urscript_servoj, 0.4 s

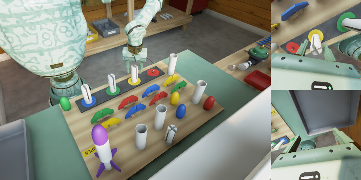R joints 115 51 -101 106 -114 108 -161, 478 -254 249, 0 0 -100, 0 -100 0, 110. L joints 84 85 -98 134 100 -90 48, 317 347 96, -1 -1 -100, -51 -86 1, 51. Torso joints 306. Base. Camera 910 68 620, -63 30 -71, 43 90 1
servoj([1.9996, 0.8969, -1.7707, 1.8476, -1.9956, 1.8777, -2.8110]) # right
rq_move(0) # right
servoj([1.4682, 1.4762, -1.7169, 2.3472, 1.7422, -1.5629, 0.8328]) # left
rq_move(136) # left
set_torso([0.306])
set_base([0.000, 0.000, 0.0000])

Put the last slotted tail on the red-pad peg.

servoj([1.9990, 0.8955, -1.7711, 1.8455, -1.9956, 1.8774, -2.8118]) # right
servoj([1.5790, 1.4918, -1.6020, 2.3716, 1.9838, -1.7529, 0.9078]) # left
set_base([0.000, 0.000, -0.0001])
